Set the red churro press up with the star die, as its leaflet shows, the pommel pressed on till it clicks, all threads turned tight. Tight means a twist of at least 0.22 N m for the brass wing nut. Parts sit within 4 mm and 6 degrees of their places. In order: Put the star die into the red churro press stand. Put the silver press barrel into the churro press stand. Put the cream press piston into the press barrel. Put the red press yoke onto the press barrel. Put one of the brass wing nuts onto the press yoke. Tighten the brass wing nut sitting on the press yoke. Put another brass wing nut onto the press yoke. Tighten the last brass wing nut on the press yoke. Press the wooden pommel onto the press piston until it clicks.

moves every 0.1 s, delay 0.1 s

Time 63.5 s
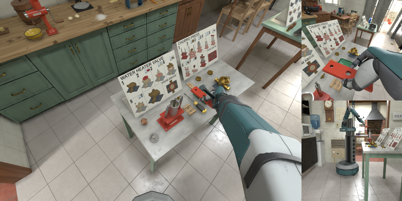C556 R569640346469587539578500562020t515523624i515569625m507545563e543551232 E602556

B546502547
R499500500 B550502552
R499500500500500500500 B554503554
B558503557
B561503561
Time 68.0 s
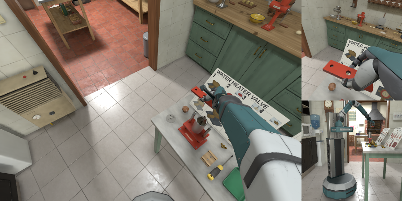C556 R569640346469587539578500562019t515523624i515570625m507545563e542551232 E602556

R500503488500501500500
R500507476500502500500
R501510469500502501500
R501513469500503501500
R500514472500503501500
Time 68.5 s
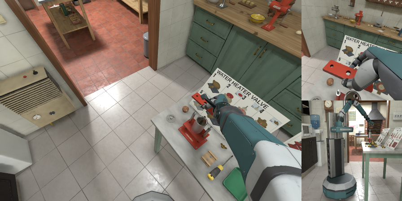C556 R569644335469586540580501560019t515523624i515570625m507545563e541547227 E602556

R500512476
R500510481500501500500
R500508486500501500500
R500505492
R501502497
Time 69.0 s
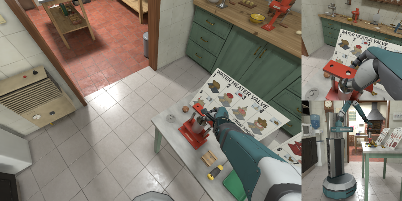C556 R569649326470586541582501558019t515523624i515570625m507545563e541545224 E602556

hold
R500500500
hold
R500502500
R501504500
R501505501
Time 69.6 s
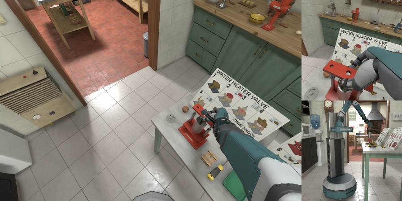C556 R569650326470586541582501558019t515523624i515570625m507545563e541546225 E602556

R500504501t502523494
R500504500
R500505499
R500505499
R500505500
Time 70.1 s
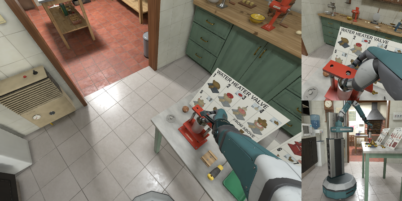C556 R570653326470586541582501558020t515523624i515570625m507545563e542547226 E602556

R499505500
R499505499
R500505499
R500505499
R500505500
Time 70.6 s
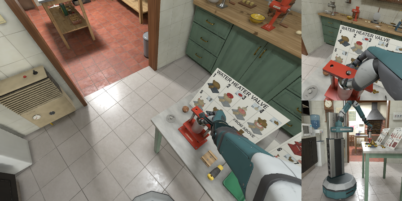C556 R569656326470586541582501558020t515523624i515570625m507545563e543548228 E602556

R500505500
R500505500
R500505499
R500505499
R500505500
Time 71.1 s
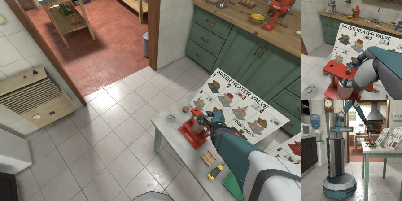C556 R569659326470586541582501558020t515523624i515570625m507545563e543549230 E602556

R500505500
R500505500
R500505499
R500505499
hold
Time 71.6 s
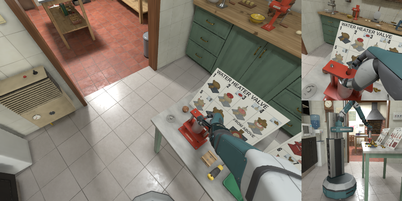C556 R569662326470586541582501558020t515523624i515570625m507545563e544551231 E602556

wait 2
R500500500t501512497i502488497
Rt500499500i500499500
Rt500498500i500502500
Rt500496500i500504500
R500499500t500492500i500509500m500499503
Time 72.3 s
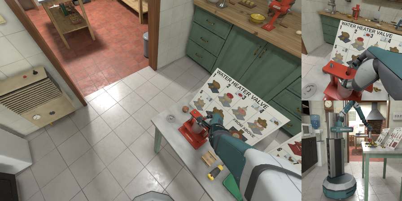C556 R569662326470586541582501558024t515520624i515572625m507545563e544551232 E602556

Ri500510500m500499506
Rt500496500i500510500
Ri500502500m500500506
Ri500499500m500500506
R500499499
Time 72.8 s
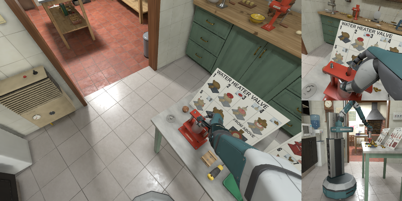C556 R569662326470586541582501558033t515514624i515581625m507543571e544551232 E602556

R500498499
R500497500i500499500
R500496500
R499495500
R499496499
